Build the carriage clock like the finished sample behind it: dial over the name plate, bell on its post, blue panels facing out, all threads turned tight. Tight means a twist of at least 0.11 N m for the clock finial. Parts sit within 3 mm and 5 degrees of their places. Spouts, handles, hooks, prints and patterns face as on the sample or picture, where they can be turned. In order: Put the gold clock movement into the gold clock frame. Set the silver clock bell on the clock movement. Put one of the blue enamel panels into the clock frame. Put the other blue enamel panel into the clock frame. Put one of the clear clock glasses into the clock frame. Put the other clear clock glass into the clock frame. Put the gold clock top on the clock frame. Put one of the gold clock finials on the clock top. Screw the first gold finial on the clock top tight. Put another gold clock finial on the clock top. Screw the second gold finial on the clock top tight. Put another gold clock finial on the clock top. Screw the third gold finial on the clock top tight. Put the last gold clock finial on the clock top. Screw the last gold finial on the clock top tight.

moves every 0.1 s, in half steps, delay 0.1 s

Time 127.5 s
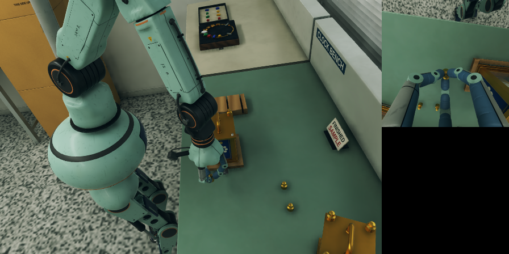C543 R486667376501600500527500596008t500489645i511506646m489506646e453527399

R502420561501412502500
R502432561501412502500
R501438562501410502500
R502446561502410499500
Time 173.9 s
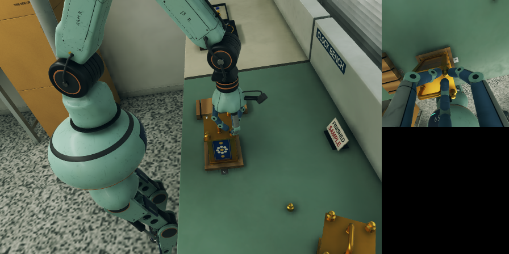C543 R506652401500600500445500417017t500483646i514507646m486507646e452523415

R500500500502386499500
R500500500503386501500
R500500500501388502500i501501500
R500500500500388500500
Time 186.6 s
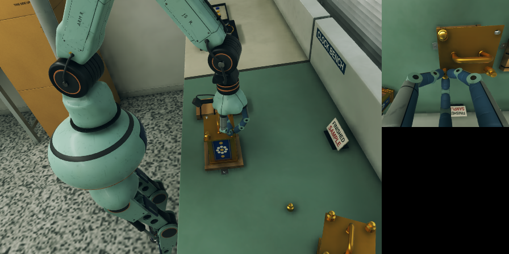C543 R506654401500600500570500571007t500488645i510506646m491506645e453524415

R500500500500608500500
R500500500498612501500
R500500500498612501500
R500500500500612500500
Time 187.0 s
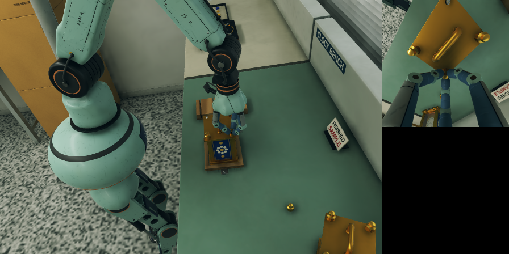C543 R506654401500600500600500496007t500488645i510506646m491506645e453524415

R500500500500610500500
R500500500500612500500
R500500500500610500500
R500500500500610500500i486491491m512490492
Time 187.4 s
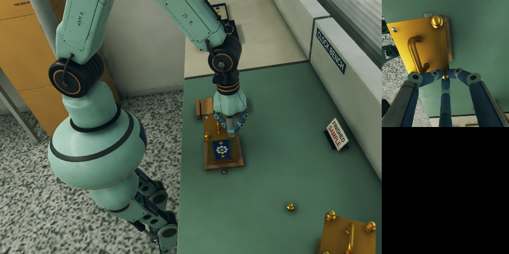C543 R506654401500600500565500424007t500488645i510506646m491506645e453524415

R500500500500610500500
R500500500500610500500
R498500501500612500500
R498500501499610498500
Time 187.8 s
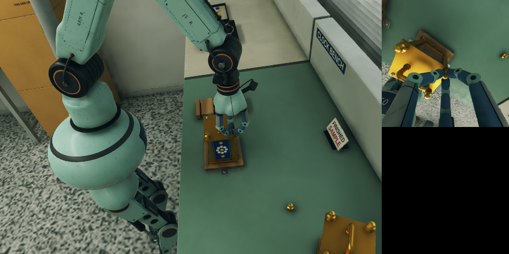C543 R506654401500600500489500401007t500488645i510506645m491506645e453524415

R500500500499612498500
R501500502500612500500
R501500502500602500500
R500500500500564500500
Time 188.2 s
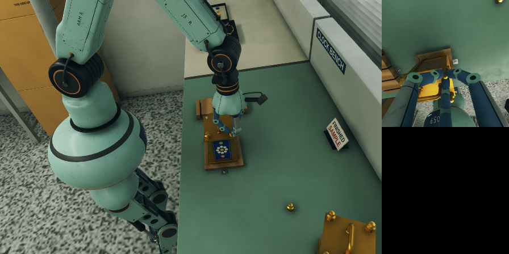C543 R506654401500600500420500441006t500488645i509505645m491506645e453524415

R500500500500524500500
hold
hold
R501498502t500509496i491493494m509493494
R501496502t500503498i497497498m503498498
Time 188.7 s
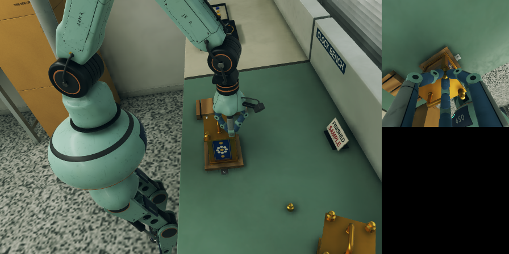C543 R506654401500600500410500457007t500487646i509506645m491505645e453524415

R503496501t500499500i501500500m499500500
R503494501500492500500t500497500i502501500m497501500
R500494500500452500500t500497500i502501500
R500496500500410500500t500498500
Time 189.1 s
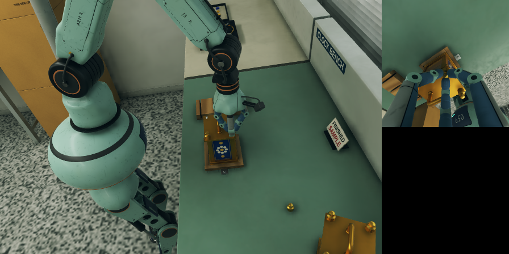C543 R506653401500600500412500452011t500485646i511507645m489507646e453523415

R500498500500390500500i502501500m498501500
R500500500500386500500t500499501i503501501m497502501
R498500501501386502500t500498501i503501501
R500500500501384502500i502501501
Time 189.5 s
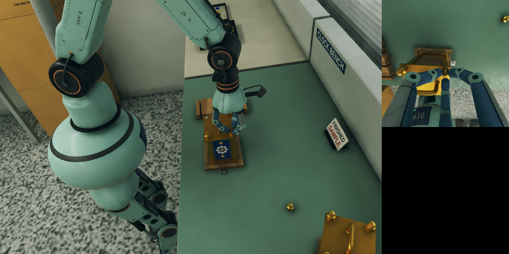C543 R506652401500600500474500403016t500484646i514508646m486508646e452523415

R500500500502384499500
R500500500502386499500i501501500m499501500
R499500498500386500500
R500500500501388502500m499500500
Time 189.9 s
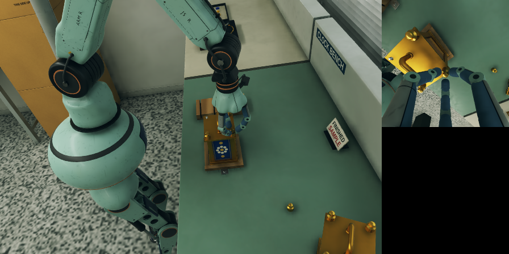C543 R506652401500600500557500418019t500482647i515509646m485509646e452523415

R500500500501386502500
R500500500500386500500
R500500500500384500500
R500500500500386500500
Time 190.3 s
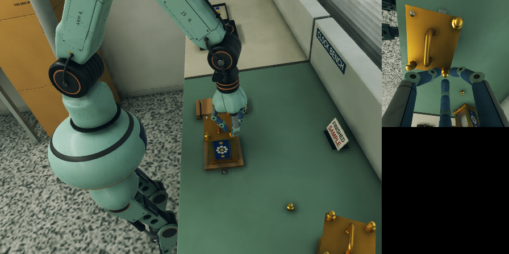C543 R506652401500600500599500488020t500482647i515509646m485509646e452523415

R500500500501384502500
R500500500501384502500
R500500500500386500500
R500502500502384499500
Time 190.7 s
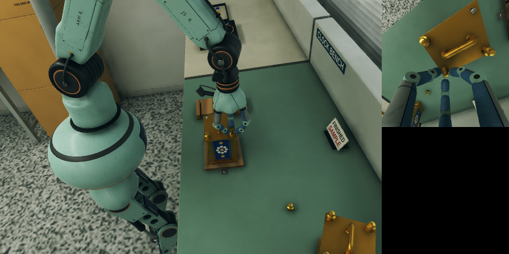C543 R506652401500600500574500567020t500482647i515509646m485509646e452523415

R500504500500384500500
R502506499500386500500
R500506500501386502500
R500506500501394502500
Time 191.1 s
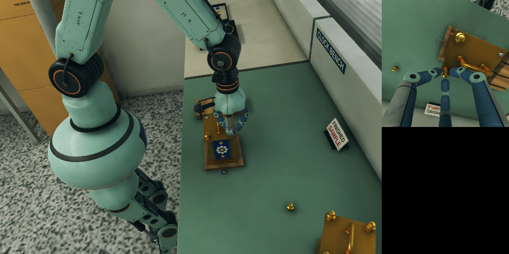C543 R506653401500600500497500600019t500482647i514509646m485509646e453524415

R500504500500432500500i502500501
hold
hold
hold
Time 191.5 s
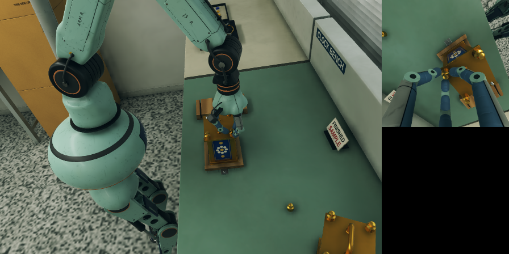C543 R506654401500600500458500591020t500482647i516509647m485509646e453524415

Rt500505500i495497500m504498500
hold
Rt500505500i495497500
Rt500505500i495497500m504498500
Rt500501500i499500499m504498500
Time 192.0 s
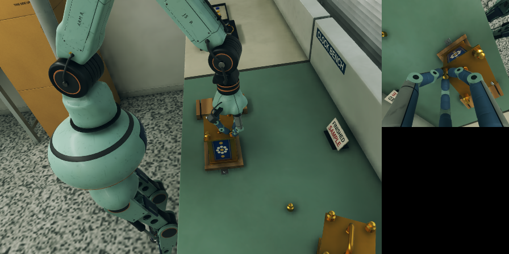C543 R506654401500600500458500591011t500487647i512507648m488507647e453524415

Rt500505497i493496496m506497497
Rt500509495i487492492m511493493
Rt500509495
R500500500500524500500
R500500500499568498500i488493493
R500500500499600498500m510494494
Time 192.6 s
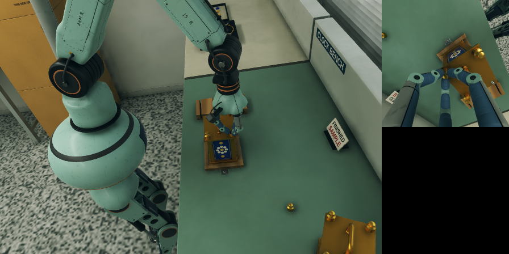C543 R506654401500600500471500596008t500488646i511506647m490506646e453524415

R500500500500610500500t500509496i487493493
R500500500500610500500t500510495i486493492m512493493
R500500500500612500500t500512494i484492491m513492492
R500500500500610500500t500512493i483491490m514491491
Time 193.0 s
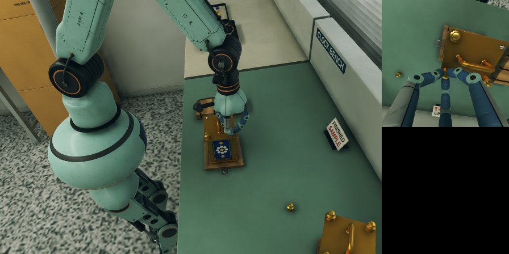C543 R506654401500600500550500587008t500488646i511506647m490506646e453524415

R500500500500612500500
R500500500500610500500
R500500500498610501500
R500500500498610501500
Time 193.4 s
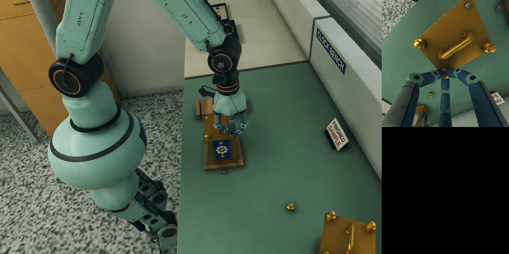C543 R506654401500600500598500522007t500488646i511506646m491505645e453524415

R500500500499612498500
R500500500499604498500
R500500500500586500500
R502500499500576500500
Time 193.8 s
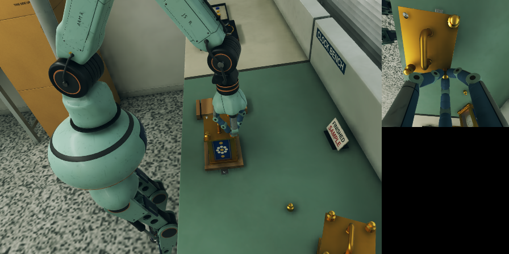C543 R506654401500600500585499447007t500488646i511506646m491505645e453524415

R502500499500570500500t500511495i487493492m509493494
R500500500500564500500t500509496i489495494m506495496
R500500500500560500500t500510495i487494493m508493495
R503500501500544500500t500512493i484494491m509492493
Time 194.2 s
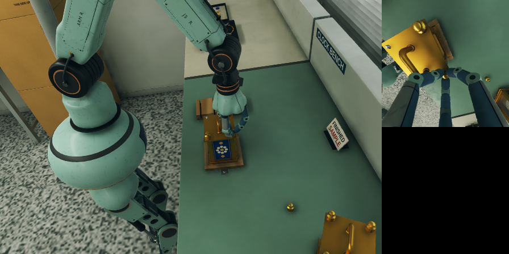C543 R506654401500600500548500412008t500488646i512504646m491506645e453524415

R503500501500522500500t500513493i482494490m511490492
Ri482495490
hold
hold
